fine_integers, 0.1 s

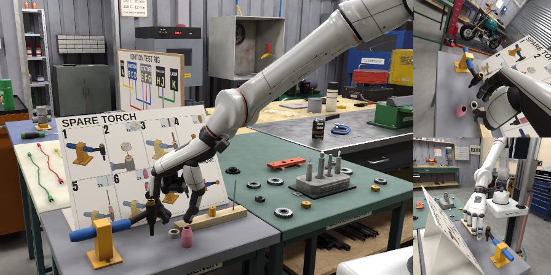R 427 453 55, 0 0 -100, 51 86 0, 32, tips 22 38 175, 33 90 178, 9 92 177, -14 57 93, -30 56 84. Base. Camera -367 674 459, 91 -34 -25, -35 -94 1
42655,45284,5462,8313,30269,12,3156,2167,3834,17544,3305,9006,17763,867,9234,17703,-1409,5712,9260,-3037,5580,8358,0,0,0

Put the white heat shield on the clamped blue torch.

42602,45316,5348,8332,30274,124,3365,2172,3914,17596,3316,9224,17764,866,9216,17752,-1411,5714,9441,-2993,5570,8359,0,-6,1
